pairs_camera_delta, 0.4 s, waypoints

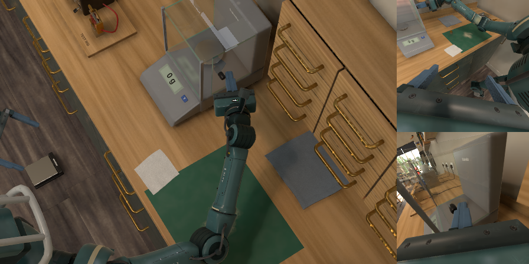R 87 -156 1788, -12 -80 59, 99 -12 5, 0. L -444 35 1647, 80 36 48, -25 93 -28, 110. Camera 2667, 0 -41 -91

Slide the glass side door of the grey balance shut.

R: position x=-23 y=+13 z=-8 rotation rx=-6.1 ry=-1.5 rz=-4.7 grip=+4 | L: position x=+0 y=+0 z=+0
